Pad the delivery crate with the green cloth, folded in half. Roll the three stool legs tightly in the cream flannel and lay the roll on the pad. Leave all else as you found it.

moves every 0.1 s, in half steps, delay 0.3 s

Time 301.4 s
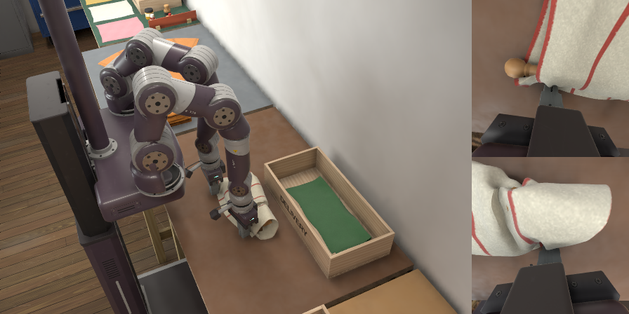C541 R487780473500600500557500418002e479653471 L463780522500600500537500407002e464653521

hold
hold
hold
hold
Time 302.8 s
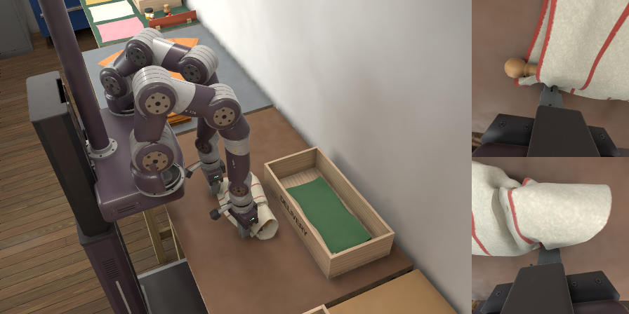C541 R487780473500600500557500418002e479653471 L463780522500600500537500407002e464653521

hold
hold
hold
hold
hold
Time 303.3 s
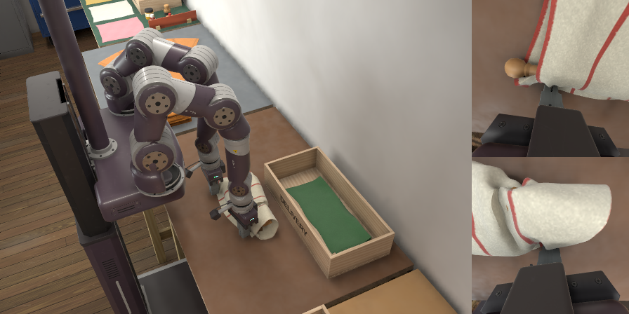C541 R487780473500600500557500418002e479653471 L463780522500600500537500407002e464653521

hold
R502484501 L502486501
R504464502 L504468502
R506450502501506498500 L509452504
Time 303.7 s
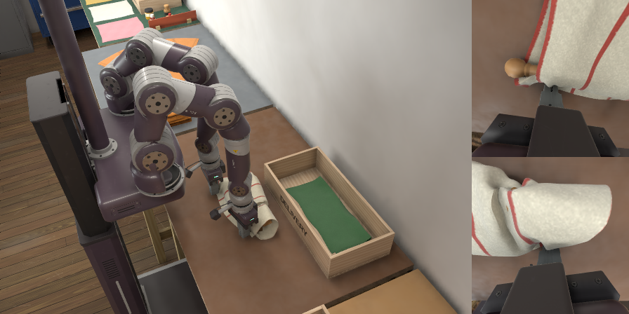C541 R487780473500600500557500418002e479653471 L463780522500600500537500407002e464653521

R508444501501512498500 L514444503501498498500
R511438500501516498500 L518440503502496496500
R515436500502518496500 L526438506503496497500
R523438501502518494500 L532440506503498497500
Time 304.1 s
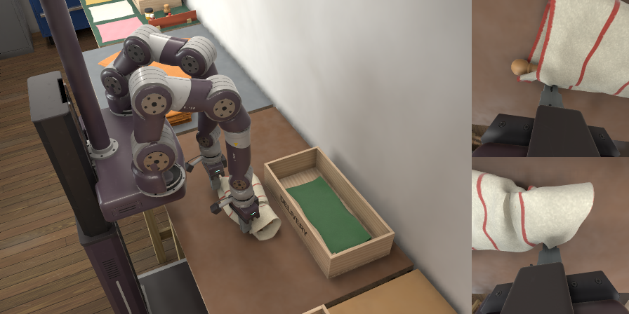C541 R489771473501600500553500415002e479644471 L465771522501600500538500407002e461644523

R528442501502516494500 L535444505502498494500
R525454502502510496500 L530456506502500494500
R521466502502506496500 L524468505504500495500
R518472503502504494500 L519474506504500495500
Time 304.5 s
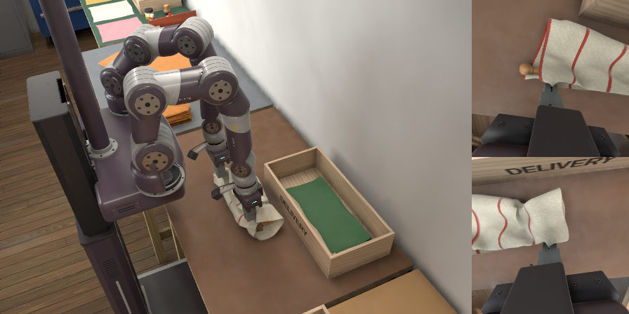C541 R494758473505600502542499409002e478632469 L472757523504600501539500408002e462631524

R518470503502502494500 L520474504504500495500
R521468502502502494500 L524472503504500495500e489480506
R525468502502502494500 L531470504504502495500
R527468502502502494500 L533460505502502494500
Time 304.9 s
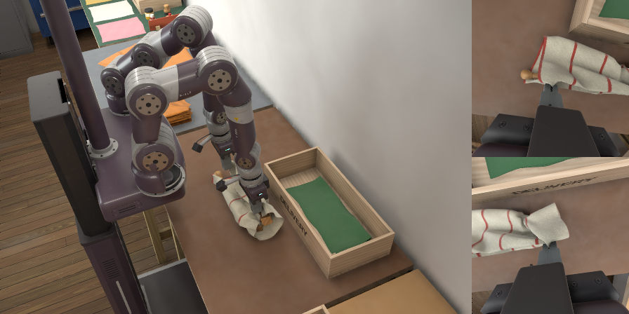C541 R499751474508600503540499408002e478626469 L477751524508600503539500408002e462625525

R533460505503502493500 L537452504503502493500
R539454505504504491500 L543452505505502493500
R531460504503502493500 L535462504504502495500
R513482501 L514482502502502496500
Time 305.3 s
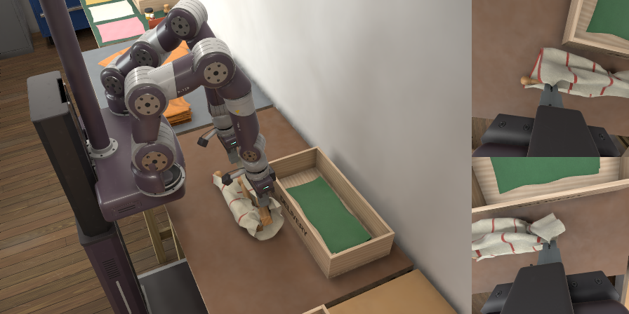C541 R506744474513599505538500408002e477620467 L485744525513599505538500408002e457620528

R502496501501502498500
hold
L497498501
hold
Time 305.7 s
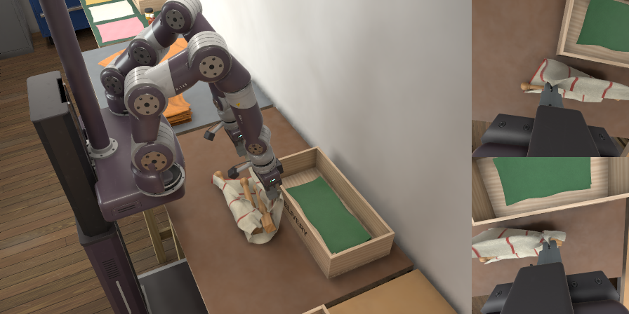C541 R510739475516599506537500407002e475617467 L490739525516598507537500407002e455618529

hold
hold
hold
hold
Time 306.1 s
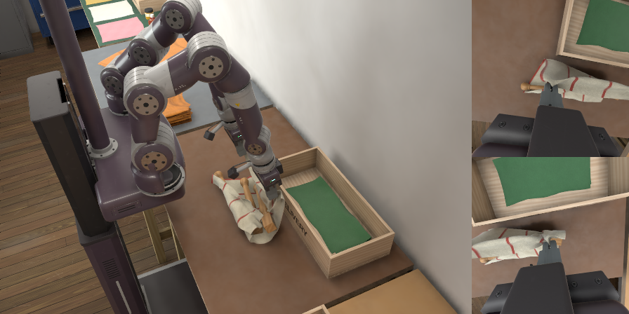C541 R510739475516599506537500407002e475617467 L490739525516598507537500407002e455618529

hold
hold
hold
hold
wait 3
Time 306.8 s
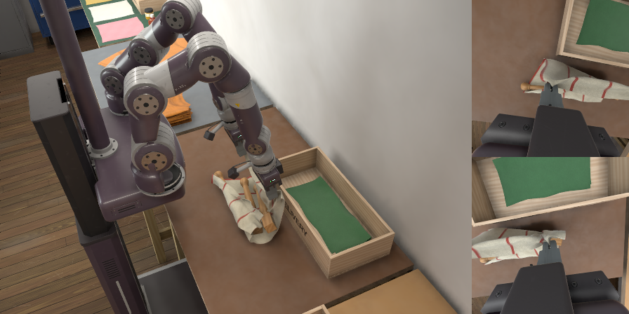C541 R510739475516599506537500407002e475617467 L490739525516598507537500407002e455618529

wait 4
R506480496502500496500 L506482496502500496500
R514462493503500493500 L514464493503500493500
R516456492504500491500 L516458492503500493500
R515458491502500490500 L516458492503500493500
R517458490502500490500 L516460492504500491500
R516456492503500493500 L516458492504500491500
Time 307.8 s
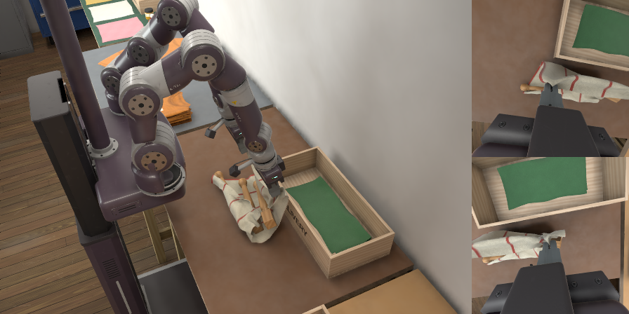C541 R513733473520598508537500407002e470614464 L492733524520598508537500407002e452614529

R512456492503502493500 L512456492503500493500
R507456492504500491500e471478491 L508456490503500493500
R506454491504500491500e473474491 L506456491504500491500
R504452491504500491500 L505454493504500491500
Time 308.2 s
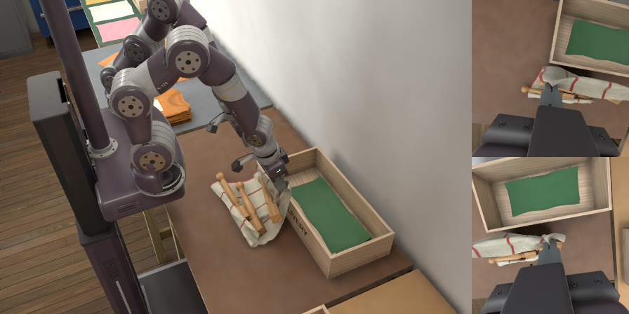C541 R516724471526596510537500407002e463610462 L496724522526596510537500407002e446610529

R503454493502500490500 L503454493504500491500
R503454493501500492500 L503456493503500493500
R503452493503502493500 L503454493505500493500
R503454493504502491500 L503454493504500491500
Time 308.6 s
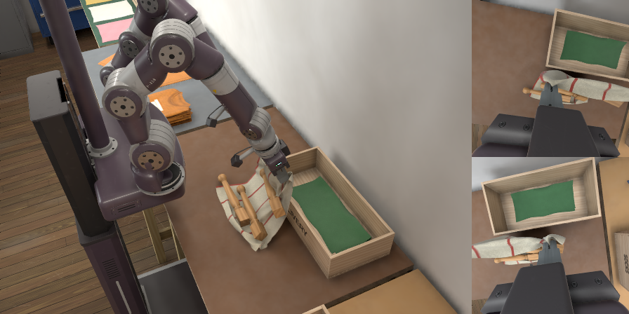C541 R518715469533594513537500407002e456606460 L498715520532594513537500407002e440605529

R503454493504500491500 L503454493504500491500
R503452493503500493500 L503454493504500491500
R503450493503500493500 L503452493503498493500
R502450496504500491500 L504450495503500493500
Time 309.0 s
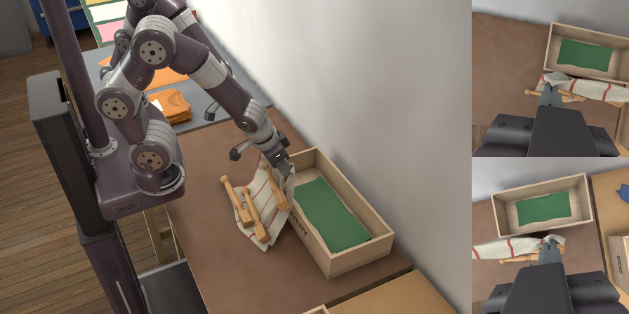C541 R519705468538591515537500407002e448603459 L499705518538591515537500407002e434602530

R501446498504500491500 L502448496504500491500
R501444498504500491500 L501444498504500491500
R499442497504500491500 L498440499504500491500
R498440499504500491500 L498440499504500491500
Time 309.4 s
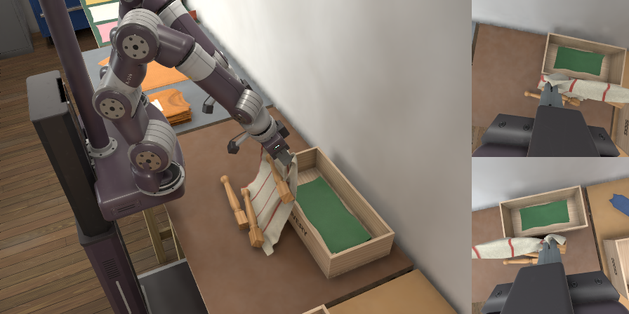C541 R520694466544588517537500407002e441598459 L500694517544588517537500407002e428599532

R500438500504500491500 L500440500504500491500
R500440500504500491500 L500440500504498491500
R500440500504500491500 L500440500506498491500
R497440501504500491500 L500440500506500491500
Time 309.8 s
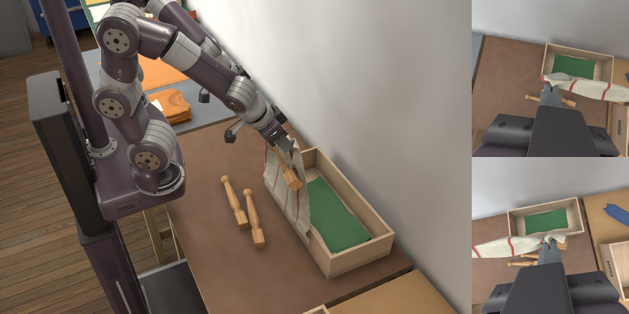C541 R520681466550584520537500407002e433595460 L500681516550585519537500407002e421596535

R498438499504500491500 L498440499504500491500
R498442499503500493500 L498444499504500491500
R500464500502502494500 L500464500
hold
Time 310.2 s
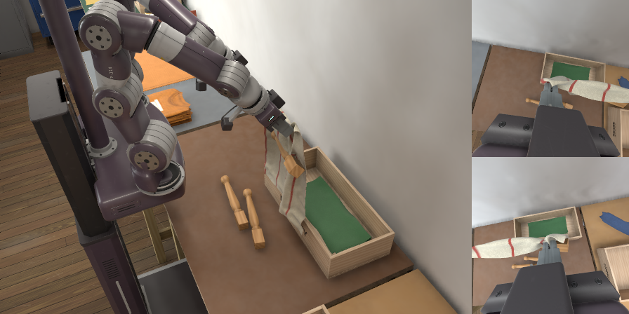C541 R520668465555580522537500407002e425594461 L500669516555580522537500407002e415594537

hold
hold
hold
hold
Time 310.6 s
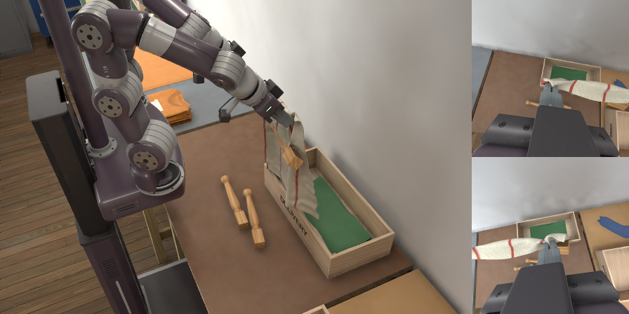C541 R520664465557579523537500407002e423594462 L500664515557579523537501407002e414594538

hold
hold
hold
hold
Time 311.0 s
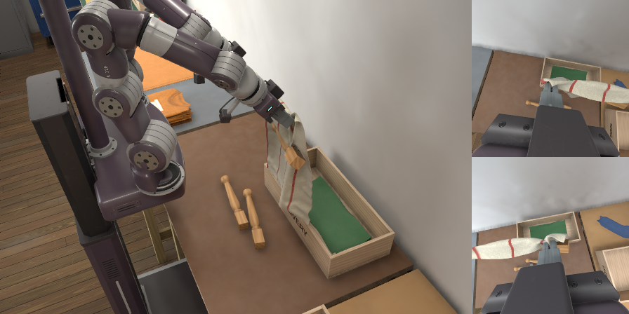C541 R520664465557579523537500407002e423594462 L500664515557579523537501407002e414594538

hold
hold
hold
hold
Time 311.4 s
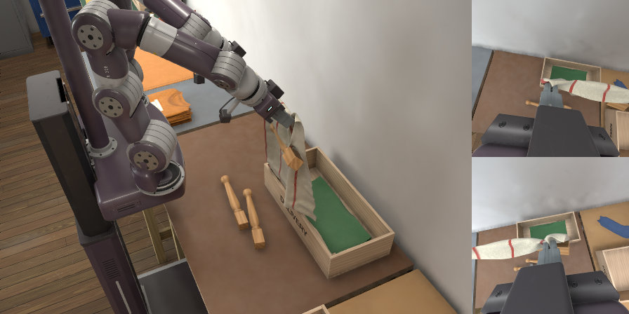C541 R520664465557579523537500407002e423594462 L500664515557579523537501407002e414594538

hold
hold
R484494519 L484496519
R469492535 L469494535
